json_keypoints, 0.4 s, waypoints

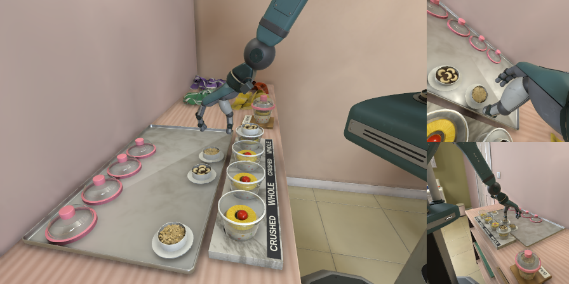R 371 412 102, 0 -1 -100, 62 78 -1, 65, tips 15 7 125, 21 87 125, 4 87 125. Base. Camera -215 596 375, 85 -25 -46, -30 -95 -2
{"arm": {"points": [371.0, 413.6, 221.6, 344.4, 379.0, 101.9, 397.3, 445.9, 101.2], "thumb": [15.0, 6.8, 124.6], "index": [21.5, 87.1, 125.5], "middle": [3.7, 87.2, 125.4]}, "base": [0.0, 0.0, 0.000]}

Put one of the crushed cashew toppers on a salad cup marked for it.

{"arm": {"points": [368.0, 430.6, 180.5, 342.1, 396.4, 60.4, 394.2, 464.6, 60.5], "thumb": [15.0, 6.1, 124.5], "index": [21.4, 87.3, 125.5], "middle": [3.7, 87.4, 125.5]}}
